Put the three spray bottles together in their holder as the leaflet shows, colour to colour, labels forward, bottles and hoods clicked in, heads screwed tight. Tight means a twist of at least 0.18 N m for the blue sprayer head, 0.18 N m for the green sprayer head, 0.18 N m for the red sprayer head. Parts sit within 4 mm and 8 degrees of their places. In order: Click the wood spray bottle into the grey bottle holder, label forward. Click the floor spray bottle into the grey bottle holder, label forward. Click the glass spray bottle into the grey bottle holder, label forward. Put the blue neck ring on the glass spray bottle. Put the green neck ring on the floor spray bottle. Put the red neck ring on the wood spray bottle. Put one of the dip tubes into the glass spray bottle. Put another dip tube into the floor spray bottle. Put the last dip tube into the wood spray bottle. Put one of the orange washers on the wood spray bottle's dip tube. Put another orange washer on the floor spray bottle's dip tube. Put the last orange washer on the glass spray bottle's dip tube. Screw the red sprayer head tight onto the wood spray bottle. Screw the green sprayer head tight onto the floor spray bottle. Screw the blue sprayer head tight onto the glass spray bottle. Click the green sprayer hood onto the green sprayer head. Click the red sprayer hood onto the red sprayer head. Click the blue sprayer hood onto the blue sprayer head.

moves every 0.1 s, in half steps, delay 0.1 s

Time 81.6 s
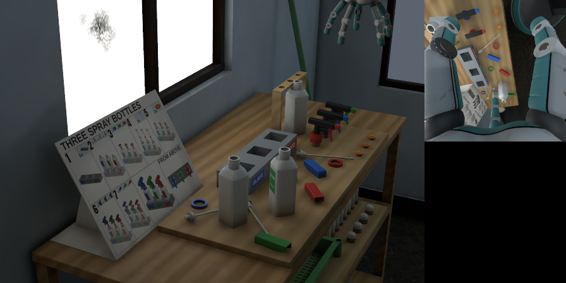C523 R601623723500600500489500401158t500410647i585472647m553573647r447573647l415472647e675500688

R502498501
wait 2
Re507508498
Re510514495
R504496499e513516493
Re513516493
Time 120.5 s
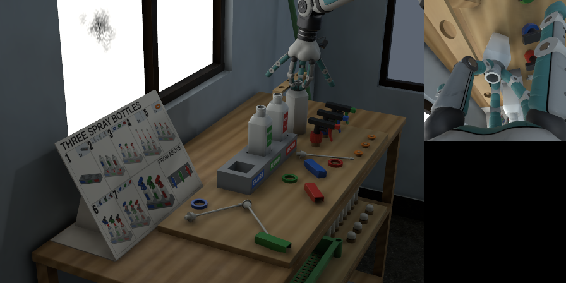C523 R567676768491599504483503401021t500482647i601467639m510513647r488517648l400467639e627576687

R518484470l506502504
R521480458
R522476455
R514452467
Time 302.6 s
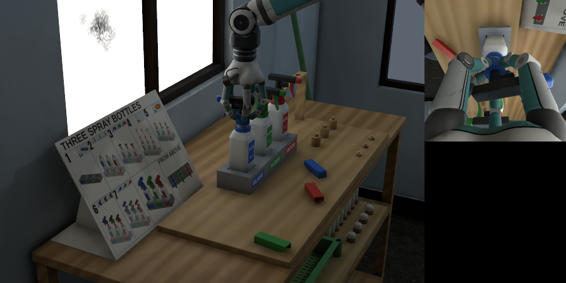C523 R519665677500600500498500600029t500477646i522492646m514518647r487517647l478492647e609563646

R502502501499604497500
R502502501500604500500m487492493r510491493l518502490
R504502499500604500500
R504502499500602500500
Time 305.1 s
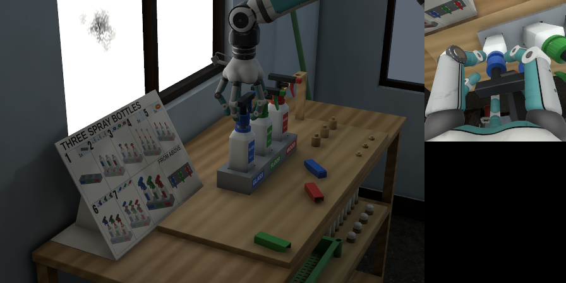C523 R519661675500600500599500488058t500463647i535489647m522530647r478530647l465488647e610561645

R503438499498484499500
R504452501500450500500
R504472501502416501500
R502486501502402501500
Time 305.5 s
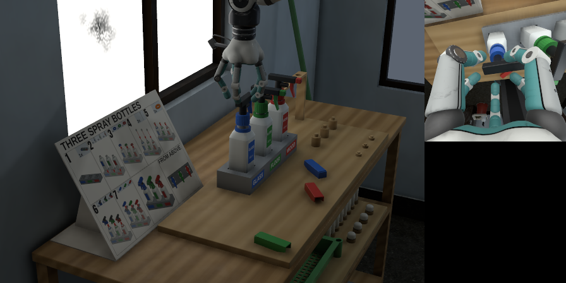C523 R519650675500600499600500506058t500463647i535489647m522530647r478530647l465488647e612560645

R502494501500398500500
R502498501500398500500
R502500501500400500500
R504498501500400500500
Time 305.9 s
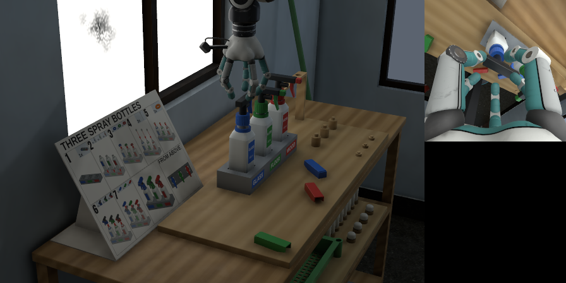C523 R519649675500600500567500574058t500463647i535489647m522530647r478530647l465488647e613559644

R504498501500398500500
R504498501500398500500
R502498501500400500500
R502498501500400500500
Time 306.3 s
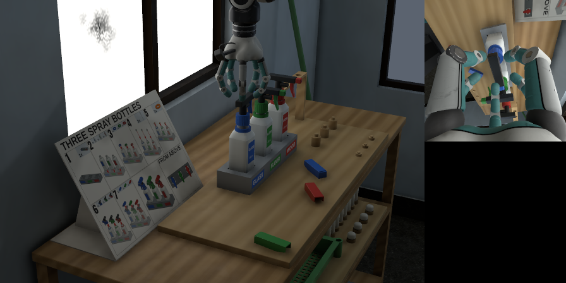C523 R519649675500600500496500600058t500463647i535489647m522530647r478530647l465488647e613559644

R502498501500398500500
R504498501500398500500
R504498501500398500500
R504498501500400500500
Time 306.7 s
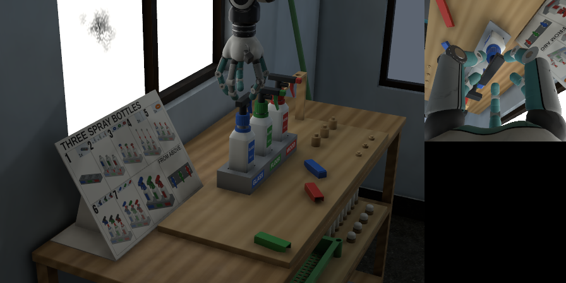C523 R519649675500600500427500568058t500463647i535489647m522530647r478530647l465488647e613559644

R502498501500400500500
R502498501500398500500
R502498501500398500500
R504498501500400500500
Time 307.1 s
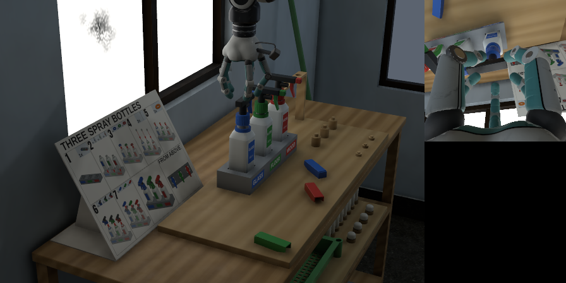C523 R519649675500600500400500497058t500463647i535489647m522530647r478530647l465488647e613559644

R504498501500400500500
R504496501500398500500
R502496501500398500500
R502498501500400500500
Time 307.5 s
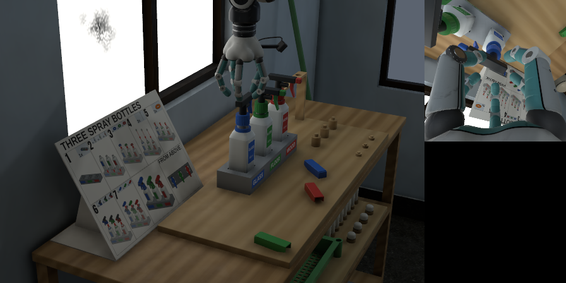C523 R519649675500600500431500428058t500463647i535489647m522530647r478530647l465488647e613559645

R504500501500400500500
R504498501500400500500
R504504501500428500500
R504514501500466500500
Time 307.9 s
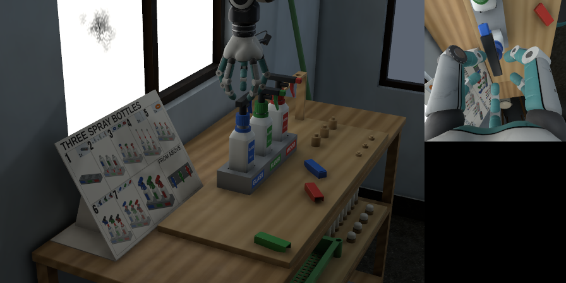C523 R519649675500600500500500400058t500463647i535489647m522530647r478530647l465488647e612559645

R502534501500488500500
R502552501
R505558504
R506550506t500501500i499500500m499499500r501499500l501501500
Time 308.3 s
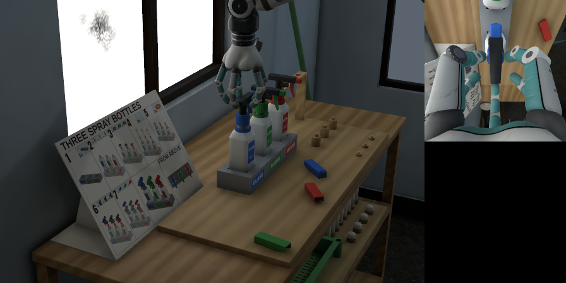C523 R519657675501600500517500401058t500463647i535489647m522530647r478530647l465488647e610561645

R506534506t500505500i496501500m497496500r503497500l505502500
R506518506t500508500i493503500m495493500r505494500l508503500
R505508504t500510500i490503500m494491500r506492500l510503500
R504504501t500511500i489504500m493491500r506491500l511503500
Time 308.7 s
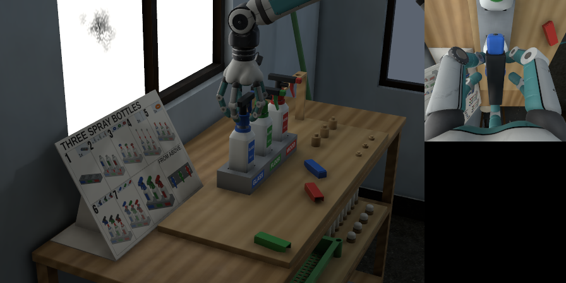C523 R519665676501600500516500401050t500467647i532490647m519527647r481527647l469490647e609563646

R502502501t500511500i488504500m493491500r507490500l511504500
Rt500511500i489504500r507490500l511504500
Rt500502498i497501497m497496497r503496497l504502497
Rt500506495i492502493m494491493r506491493l509503493
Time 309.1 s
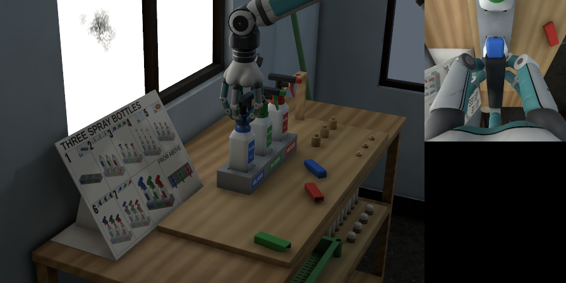C523 R519666676500600500516500401032t500477648i522493648m514519648r486520649l478493649e609563646

R502502501500502500500t500510493i486504490m491487490r509486489l515504490
R502498501500536500500i487504492m491488492r509487491l514504492
R504496501500578500500i487505494r508488493
R504496501502598501500i488505494m491489493l513504493
